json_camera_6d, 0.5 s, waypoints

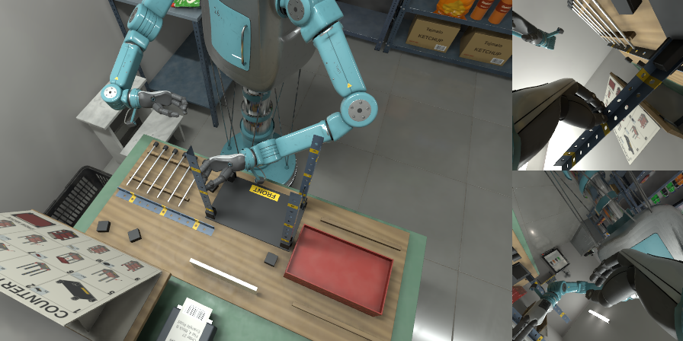R -247 -190 1001, 76 51 -40, 65 -57 51, 16, tips 16 31 124, 24 62 125, 7 62 125. L -144 44 857, -46 67 -59, 89 39 -25, 0, tips 16 -41 124, 25 -52 126, 7 -53 125. Base. Camera 1785, -1 -51 -86
{"right": {"position": [-0.247, -0.190, 1.001], "rotation": [-0.033, 0.645, 0.764, 0.650, -0.567, 0.507], "gripper": 0.016, "thumb": [0.016, 0.031, 0.124], "index": [0.024, 0.062, 0.125], "middle": [0.007, 0.062, 0.125]}, "left": {"position": [-0.144, 0.044, 0.857], "rotation": [-0.064, 0.632, 0.773, 0.887, 0.391, -0.246], "gripper": 0.000, "thumb": [0.016, -0.041, 0.124], "index": [0.025, -0.052, 0.126], "middle": [0.007, -0.053, 0.125]}, "base": [0.000, 0.000, 0.000]}

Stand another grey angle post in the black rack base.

{"right": {"position": [-0.247, -0.190, 1.001], "rotation": [-0.033, 0.645, 0.763, 0.650, -0.567, 0.507], "gripper": 0.017, "thumb": [0.016, 0.031, 0.124], "index": [0.024, 0.061, 0.125], "middle": [0.007, 0.062, 0.125]}, "left": {"position": [-0.144, 0.045, 0.859], "rotation": [-0.064, 0.632, 0.772, 0.887, 0.391, -0.246], "gripper": 0.000, "thumb": [0.017, -0.041, 0.124], "index": [0.025, -0.052, 0.126], "middle": [0.006, -0.053, 0.125]}, "base": [0.000, 0.000, 0.000]}
